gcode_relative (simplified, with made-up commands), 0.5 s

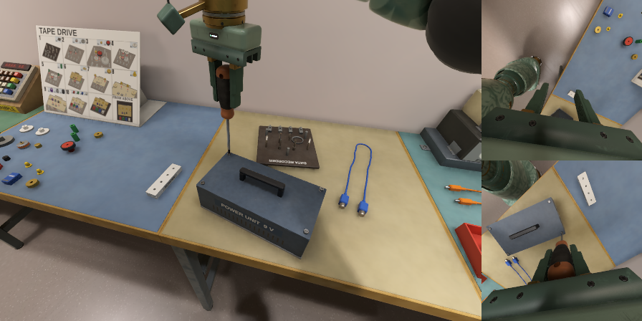R 574 27 1073, 1 2 -100, 62 78 2, 32. L 439 361 1123, -1 -1 -100, 100 0 -1, 50. Base. Head 0 43. Camera 204 0 1253, 73 0 -68, 0 -100 0

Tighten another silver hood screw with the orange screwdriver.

T1 G91 G1 X1.5 Y0.9 Z-0.2 A-0.2 B0.6 C-54.2 S0.0
